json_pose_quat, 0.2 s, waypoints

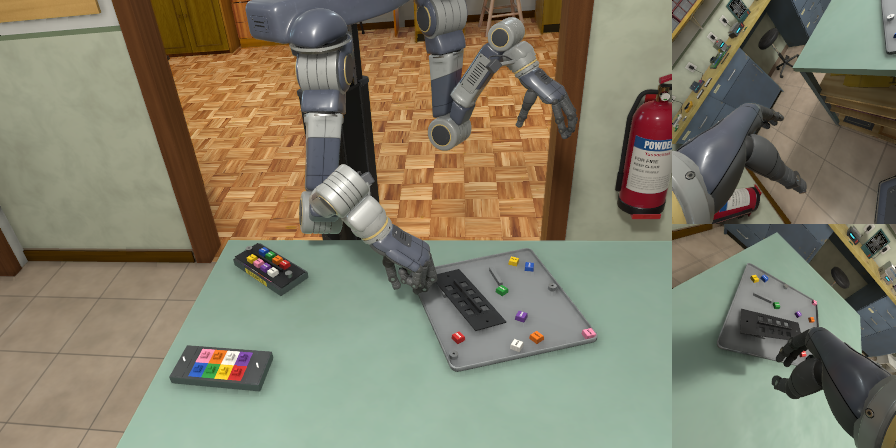R 407 -382 74, -9 -3 -100, 82 56 -9, 22, tips 15 28 125, 24 65 126, 6 65 125, -10 40 66, -21 39 60. L 371 200 138, 0 0 -100, -100 0 0, 96, tips 15 12 123, 21 -106 124, 4 -106 125, -13 -107 122, -28 -104 102. Base. Camera 940 -1014 775, -62 56 -55, 72 68 -12
{"right": {"position": [0.407, -0.382, 0.074], "rotation": [0.032, -0.466, -0.884, 0.036], "gripper": 0.022, "thumb": [0.015, 0.028, 0.125], "index": [0.024, 0.065, 0.126], "middle": [0.006, 0.065, 0.125], "ring": [-0.010, 0.040, 0.066], "little": [-0.021, 0.039, 0.060]}, "left": {"position": [0.371, 0.200, 0.138], "rotation": [0.001, -0.707, 0.707, 0.001], "gripper": 0.096, "thumb": [0.015, 0.012, 0.123], "index": [0.021, -0.106, 0.124], "middle": [0.004, -0.106, 0.125], "ring": [-0.013, -0.107, 0.122], "little": [-0.028, -0.104, 0.102]}, "base": [0.000, 0.000, 0.000]}

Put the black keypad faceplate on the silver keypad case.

{"right": {"position": [0.437, -0.340, 0.074], "rotation": [0.030, -0.375, -0.926, 0.043], "gripper": 0.021, "thumb": [0.015, 0.029, 0.125], "ring": [-0.010, 0.041, 0.066]}, "base": [0.000, -0.001, 0.001]}
